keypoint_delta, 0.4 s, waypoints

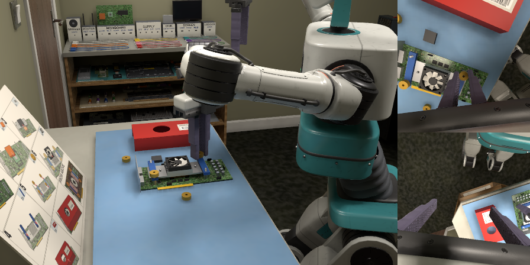R 123 267 1227, 0 100 0, -26 0 -97, 128. L 2 488 948, 0 100 0, 75 0 66, 20. Base. Camera 1393, 0 41 91, 100 0 0

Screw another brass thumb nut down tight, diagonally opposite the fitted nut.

R501500501 L500500500502500467499500533 B500500500
